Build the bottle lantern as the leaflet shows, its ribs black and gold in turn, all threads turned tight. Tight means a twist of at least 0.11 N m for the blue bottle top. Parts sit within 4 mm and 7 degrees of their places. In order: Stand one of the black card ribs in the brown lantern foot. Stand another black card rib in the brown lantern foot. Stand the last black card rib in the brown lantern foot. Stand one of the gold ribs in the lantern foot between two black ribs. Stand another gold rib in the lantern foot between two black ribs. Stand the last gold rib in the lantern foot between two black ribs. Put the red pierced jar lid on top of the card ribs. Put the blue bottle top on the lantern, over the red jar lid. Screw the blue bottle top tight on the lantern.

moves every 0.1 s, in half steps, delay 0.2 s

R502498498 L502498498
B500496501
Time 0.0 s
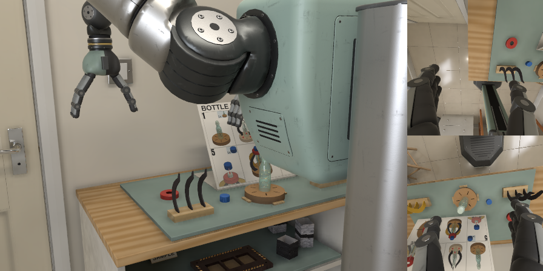C512 R536548518500600500410500456126t500425645i523574647m500574647r477574647e607453513 L435536495500600499590500543126t500576645i523426647m500426647r477426647e435451420

B499485502
B499471504
B499457506
B498448507
B498442508
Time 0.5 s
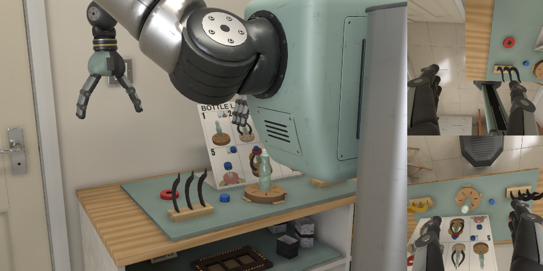C512 R543547521501600500411501455126t500425645i523574647m500574647r477574647e617453518 L443536497501600500590499544126t500576645i523426647m500426647r477426647e445451424

B498441508
B498446508
B498453507
B499464505
B499476503
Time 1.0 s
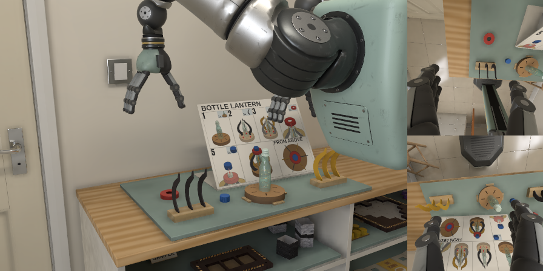C512 R570548534500600499412500453126t500425645i523574647m500574647r477574647e641453532 L470535507500600499589501546126t500576645i523426647m500426647r477426647e472451432

hold
hold
R493498493
hold
hold
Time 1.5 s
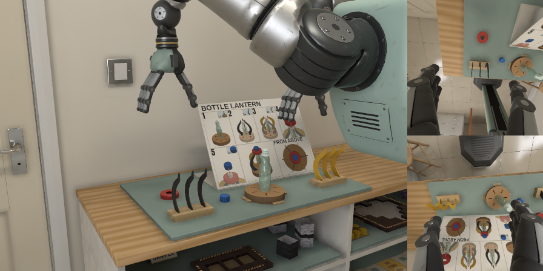C512 R573547536501600500412500452126t500425645i523574647m500574647r477574647e645453534 L473536508500600499588500547126t500576645i523426647m500426647r477426647e477451434

hold
hold
hold
hold
hold
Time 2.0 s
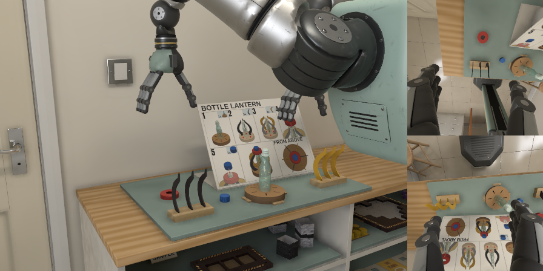C512 R574548536500600499412500452126t500425645i523574647m500574647r477574647e645453535 L474536509500600499588500547126t500576645i523426647m500426647r477426647e478451434

Li500498499r500498499
Li500491496r500491496
Li500483491r500483491
Li500481489r500481489
Li500480487r500480487
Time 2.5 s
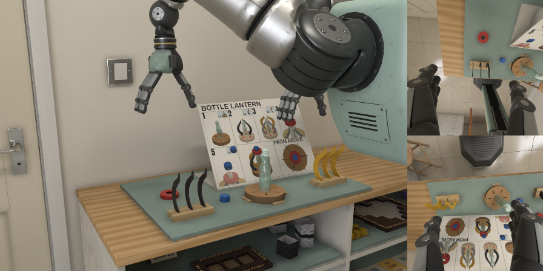C512 R574548536500600500412500452126t500425645i523574647m500574647r477574647e645453535 L474536509500600499588500547126t500576645i523418643m500426647r477418643e478451434

Li500486490r500486490
hold
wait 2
Ri500502499r500502499 Li500498498r500498498
Ri500510496r500510496
Ri500517491r500517491
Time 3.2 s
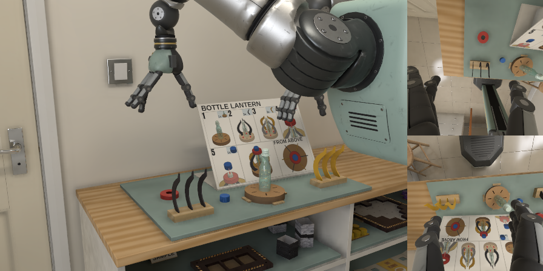C512 R574548536500600500412500452126t500425645i523574647m500574647r477574647e645453535 L474536509500600499588500547126t500576645i523399631m500426647r477399631e478451434

Ri500516492r500516492
Ri500516490r500516490
Ri500513491r500513491
Ri500510492r500510492
Ri500504496r500504496
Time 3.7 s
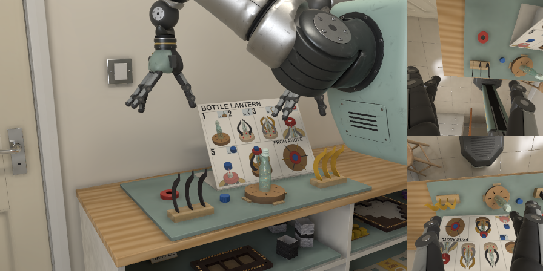C512 R574548536500600500412500452126t500424645i523597634m500574647r477597634e645453535 L474536509500600499588500547126t500576645i523399631m500426647r477399631e478451434

Ri500503497r500503497
R506498501500494500500t500504500i500502498m500497500r500502498 L505508495t500497500i500498498m500504500r500498498
R510498504500482500500t500507500m500493500 L506524487t500493500m500507500
R515500508500464500500t500510500m500490500 L508546475498500502500t500490500m500510500
R522500514500448502500t500510500m500490500 L510570465t500489500m500510500
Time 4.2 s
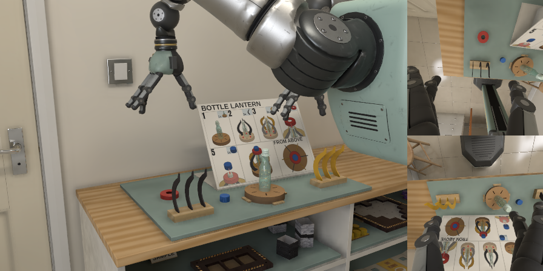C512 R574547537500600499416500446124t500428645i523602629m500570647r477602629e646453534 L474538507500600499588500547125t500572645i523400631m500430647r477400631e476452433

R525498518500438502500t500509500m500490500 L511588459497500504500t500491500m500510500
R527498521502434502500t500508500m500490500e519490493 L513594458497498504500t500492500m500510500
R529498521502430500500t500506499m500489499 L513594459495498503500t500494500m500511500
R529498521500430500500t500506499m500489499 L509588469t500494499m500511500e477550506
R529502521500430500500t500506500m500489500 L507568483t500494499m500511500e479550507
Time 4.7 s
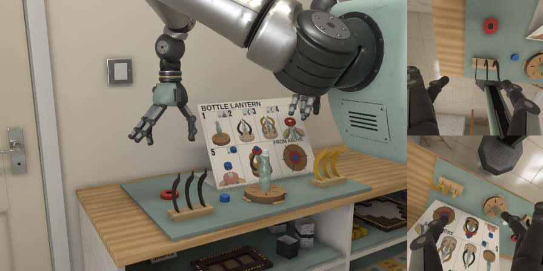C512 R581547542499600500459499409096t500441646i523602629m500554647r477602629e652451533 L477562497498600496588504547096t500559646i523400631m500446647r477400631e469462431

R527504521500430500500t500508500m500489500 L503542492t500493499m500511500
R529504521500430500500t500508500m500489500e519514507 L503524496t500492500m500511500
R529506521500430500500t500509500m500489500e519518509 Lt500491500m500512500
R531508521500430500500t500509499m500488500e514508502 Lt500491500m500512500
R529508521500430500500t500509499m500488500e513510506 Lt500491500m500512500
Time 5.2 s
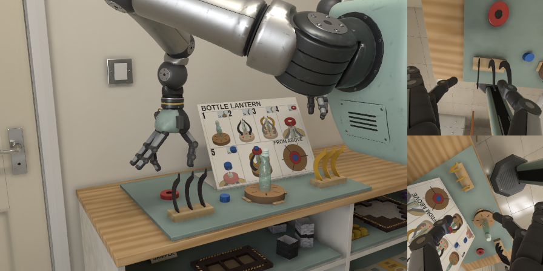C512 R588549548500600498524498403070t500450645i523602629m500538646r477602629e659452533 L477573495497600496588504547070t500550645i523400631m500462647r477400631e466470432

R529512521498430500500t500509500m500488500e515520510 Lt500491500m500512500
R529516521498432500500t500509500m500488500 Lt500491500m500512500
R531516523500430500500t500510500m500488500 Lt500490500m500512500
R529516523500430500500t500511500m500495500e511518510 Lt500489500m500506500
R531520521500430498500t500512500m500495500e508522513 Lt500488500m500505500
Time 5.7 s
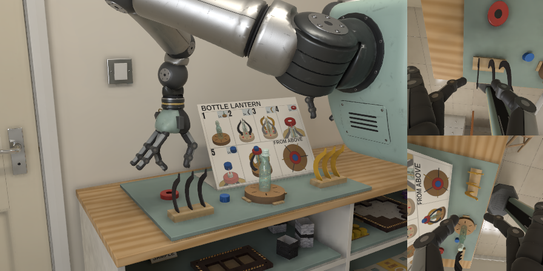C512 R596553555501600497579498438040t500462645i523602629m500520647r477602629e663455534 L478573495497600496588504547040t500538645i523400631m500480647r477400631e466470432

R531524521500430498500t500512500e503512507 Lt500488500
R531524523500430498500t500512500e505514507 Lt500487500
R531526523500430500500t500506500e508524511 Lt500497499m500504498
R529528521500432500500t500505498i500498502m500490496r500498502e507520509 Lt500491497i500500499m500515494r500500499
R531528523500432498500t500501500i500501500m500499500r500501500e506524511 Lt500497500i500498498m500499500r500498498
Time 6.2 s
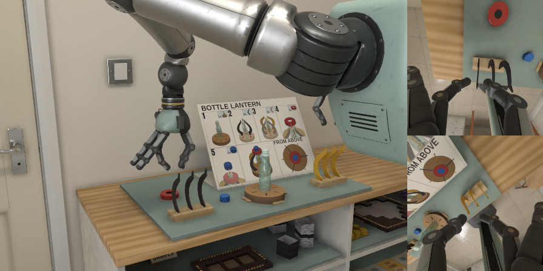C512 R604559561503600498600497500020t500477645i523602629m500516647r477602629e667460537 L478573495497600496588504547020t500523645i523400631m500485647r477400631e466470432

R525532518500442498500t500504500m500502500e506530513 Lt500496500
R520544513500458498500m500505502e504534515 Lt500498501m500492503
R513546508500474500500t500502500m500501500e501538516 Lt500495498i500497498m500507497r500497498
R506538503500488500500t500506498i500499501m500488496r500499501e499536516 Lt500500501i500496497m500499500r500496497
R502524498502496500500t500501500i500501499m500501500r500501499 Lt500499501
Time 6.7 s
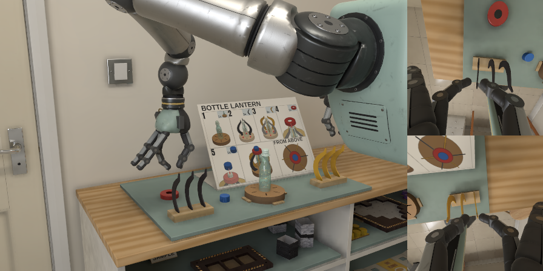C512 R610570566505600499589496546016t500481645i523602630m500515646r477602630e669469540 L478573495497600496588504547014t500518644i523401632m500487646r477401632e466470432

Rt500502499i500501499m500497499r500501499
Rt500499501m500506502
Li500498498r500498498
hold
Ri500502498m500502501r500502498
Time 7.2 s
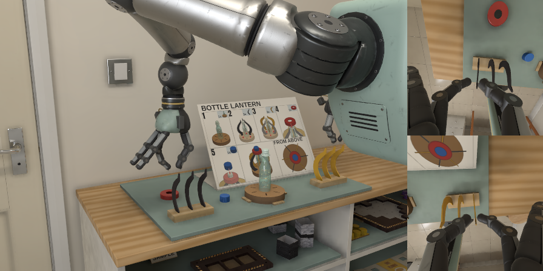C512 R610574566505600500588496548013t500483644i523601631m500513646r477601631e670471541 L478573495497600496588504547014t500517645i523399631m500485646r477399631e466470432

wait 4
R503498496 L503498496
hold
hold
hold
R500498498 L502514498
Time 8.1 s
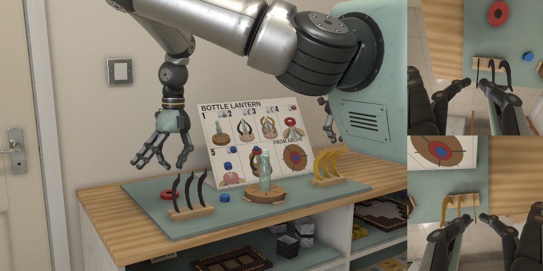C512 R610574566505600500588496548015t500482645i523601631m500515647r477601631e670471541 L478573495497600496588504547014t500517645i523399631m500485646r477399631e466470431

L504532499500502500500e495526515
L504542499e491540517
R500498498 L502542498e492536513
L503532496500500500500
L503518496
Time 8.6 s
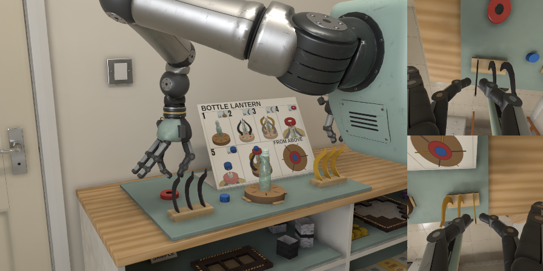C512 R610574566505600500588496548015t500482645i523601631m500515647r477601631e670471541 L478582495497600495588504547014t500517645i523399631m500485646r477399631e464476434

hold
L500500498
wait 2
L502500498t500497500i500498498m500501501r500498498
Lt500494500m500504501
L500500498m500505500
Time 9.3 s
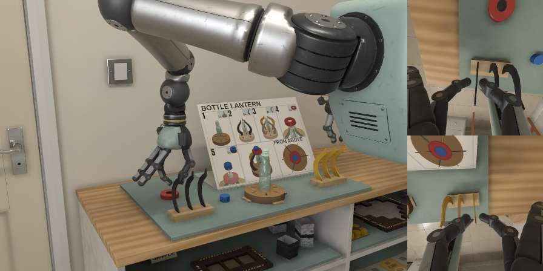C512 R610574566505600500588496548015t500482645i523601631m500515647r477601631e670471541 L478584495497600495588504547014t500517645i523399631m500485646r477399631e464478434

Lt500494500i500498498m500506500r500498498
Lt500494500m500506500
Lt500494500m500506500
Lt500495498m500507497
L503494496t500488493i500501500m500520489r500500499
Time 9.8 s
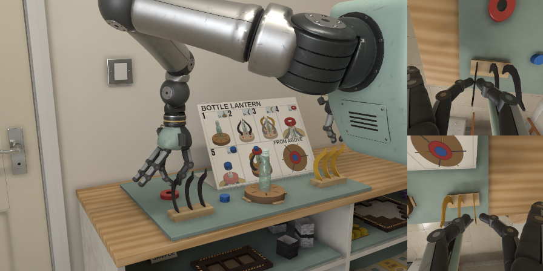C512 R610574566505600500588496548015t500482645i523601631m500515647r477601631e670471541 L478584495497600495588504547001t500509646i523400631m500491647r477400631e464478434

L503476496500498500500t500480488i500503503m500531480r500503503
L502452498500496500500t500478486i500506504m500533477r500506505
L502426502500496500500t500478487i500505504m500533478r500506504
L505408507500494500500i500506504r500506504
L510408514500492500500i500507504r500505503
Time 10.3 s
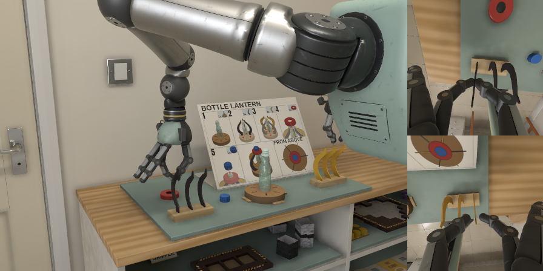C512 R610574566505600500588496548015t500482645i523601631m500515647r477601631e670471541 L479577495498600495587504548000t500507644i523406636m500493646r477404635e465474432

L513418522500492500500t500479488r500507504
L518440537498492502500i500506504r500507504e532460538
L524454554498490502500i500507504r500507504e545454558
L532478568500490502500r500506503e547470570
L537500573500492502500i500503501r500505503e544494578
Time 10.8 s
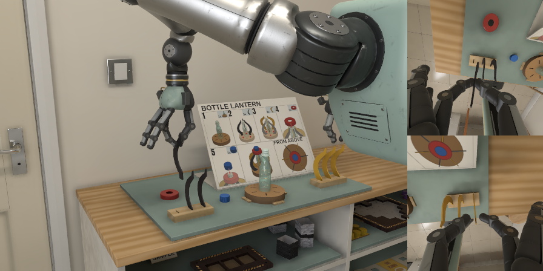C512 R610573566505600500588496548015t500482645i523601631m500515647r477601631e670471541 L482557502497600495584505555000t500507644i523414641m500493646r477415642e472462438

L543514572500490502500i500502501r500504502
L553520573502486502500i500503501r500503501
L560524566502484502500
L568526558502484502500
L577530547502480502500
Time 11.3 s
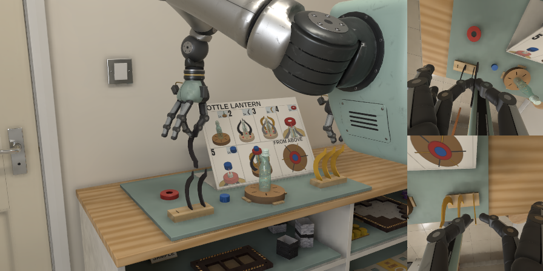C512 R610574566505600500588496548015t500482645i523601631m500515647r477601631e670471541 L494558523496600494577507564000t500507644i523420644m500493646r477421645e484464459

L583532538500478502500
L589536529500476502500
L594538521502474500500e553522549
L591538511502478500500e554512541
L583534501500482502500
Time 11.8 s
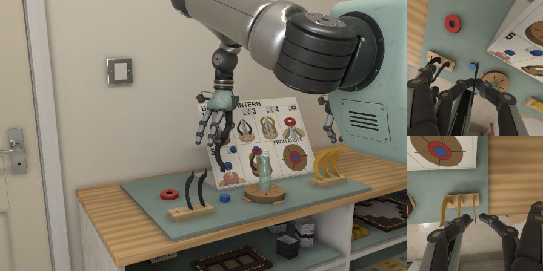C512 R610574566505600500588496548015t500482645i523601631m500515647r477601631e670471541 L517568535495600492562509578000t500507644i523422645m500493646r477422645e498471474

L559528495500488500500
L533518495
L513508496
hold
L499498496
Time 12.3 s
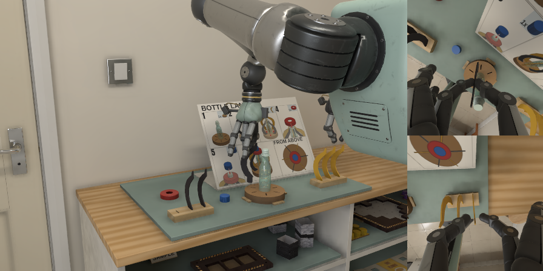C512 R610574566505600500588496548015t500482645i523601631m500515647r477601631e670471541 L534576536496600492552509585000t500507644i523422645m500493646r477422645e504475480

hold
hold
hold
hold
hold
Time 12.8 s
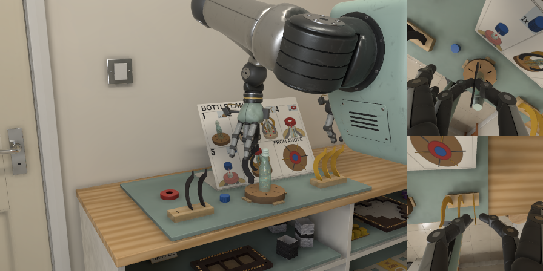C512 R610574566505600500588496548015t500482645i523601631m500515647r477601631e670471541 L534576536496600492552509585000t500507644i523422645m500493646r477422645e504474480

hold
L497500495
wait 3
L506506503498500502500
L513514508495500503500
L513514506
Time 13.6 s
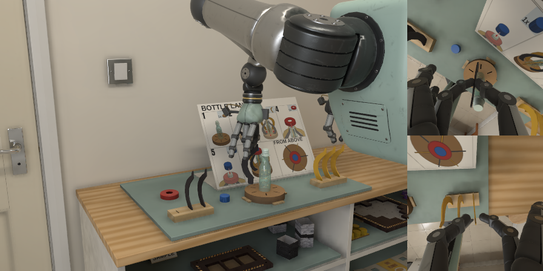C512 R610574566505600500588496548015t500482645i523601631m500515647r477601631e670471541 L533576536496600492552509585000t500507644i523422645m500493646r477422645e505475481

L506508503498502502500
L500502498
L499498496500500500500
L499498496
hold
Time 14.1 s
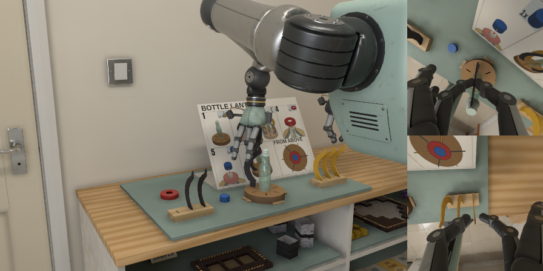C512 R610574566505600500588496548015t500482645i523601631m500515647r477601631e670471541 L536579537494599489553513584000t500507644i523422645m500493646r477422645e509477483

hold
hold
hold
L500498498
L502498498
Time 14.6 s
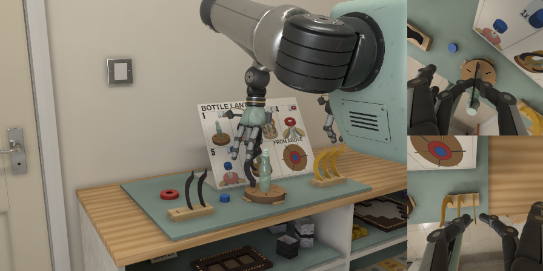C512 R610574566505600500588496548015t500482645i523601631m500515647r477601631e670471541 L536579537494599489553512584000t500507644i523422645m500493646r477422645e509477483

hold
hold
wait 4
L498500498
L498506498
L501510496m500534477r500501500
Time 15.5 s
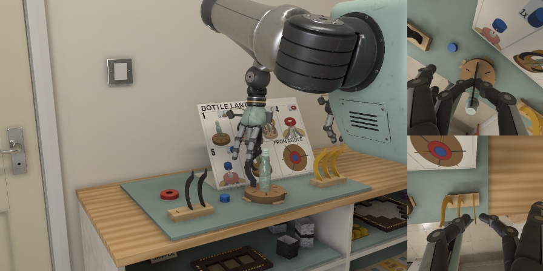C512 R610574566505600500588496548015t500482645i523601631m500515647r477601631e670471541 L536579538494599489553512584000t500507644i523422645m500493646r477422645e510477483

hold
hold
hold
L499508496
L498516498
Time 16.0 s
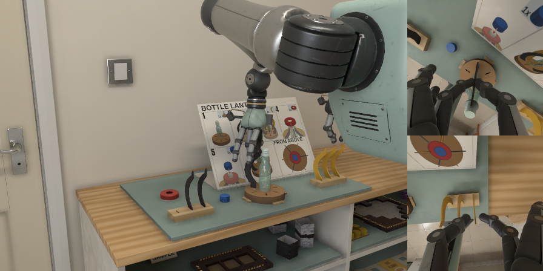C512 R610574566505600500588496548015t500482645i523601631m500515647r477601631e670471541 L536580538494599489553512584000t500507644i523422645m500493646r477423645e510478484

L498518498
L498514498
hold
L501502496
hold
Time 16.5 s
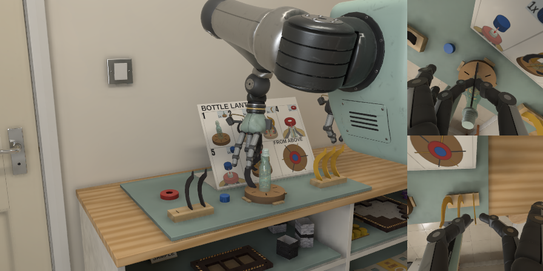C512 R610574566505600500588496548015t500482645i523601631m500515647r477601631e670471541 L536584538494599489553512584000t500507644i523422645m500493646r477423645e510480484

hold
L499500496t500484492m500527484
L499498496t500494498m500510496
Lt500501500m500500501
L501498496m500499500
Lt500501499
L499494496m500500499
L499478496t500503500i500497499m500498499r500497499
